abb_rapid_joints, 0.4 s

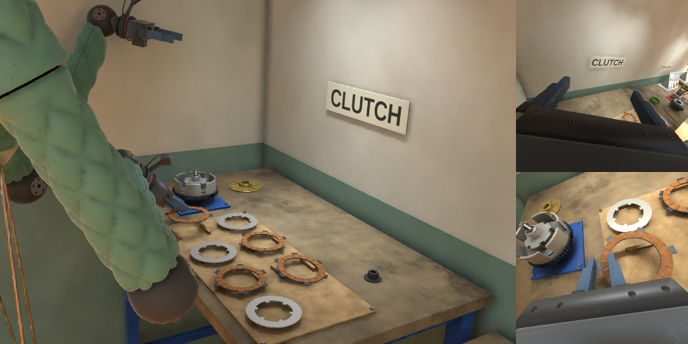R joints 25 12 -72 105 -22 -88 -98, 620 146 878, 78 -6 -63, -14 -99 -8, 22. L joints 19 11 24 124 66 -85 151, 719 350 1299, 74 -65 -18, -66 -75 2, 110. Torso joints 884. Camera -54 -1024 1416, 59 74 -31, 79 -61 4
T_ROB_R: MoveAbsJ [25.4,11.9,-71.9,104.6,-22.1,-88.4,-98.3], vmax, fine, tool0;
T_ROB_R: g_MoveTo 22.0;
T_ROB_L: MoveAbsJ [19.1,11.0,23.7,124.5,66.5,-84.9,150.7], vmax, fine, tool0;
T_ROB_L: g_MoveTo 110.0;
Set_torso [884.4];

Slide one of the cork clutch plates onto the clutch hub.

T_ROB_R: MoveAbsJ [30.4,3.8,-69.9,97.8,-19.6,-90.1,-100.6], vmax, fine, tool0;
T_ROB_R: g_MoveTo 0.2;
T_ROB_L: MoveAbsJ [19.1,11.0,23.7,124.6,66.4,-84.9,150.8], vmax, fine, tool0;
